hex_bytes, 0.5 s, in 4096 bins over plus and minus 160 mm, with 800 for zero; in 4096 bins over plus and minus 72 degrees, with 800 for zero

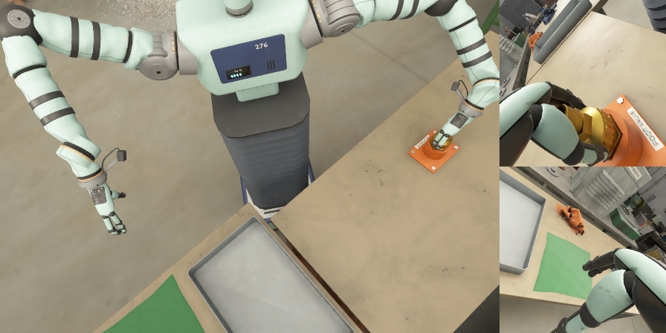R -466 771 249, 0 100 0, 15 0 -99, 81, tips 13 -10 103, 18 89 104, 3 90 105. L 478 1020 531, 0 100 0, 70 0 72, 50, tips 13 -7 105, 18 -70 105, 3 -69 105. Base. Camera 1112, -14 90 42, 99 16 0

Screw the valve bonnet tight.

8048078018008008000008008008008008008008008008007F380A7FD8067F7C3893C8157237997F789E7CD80D8507F28017FF801
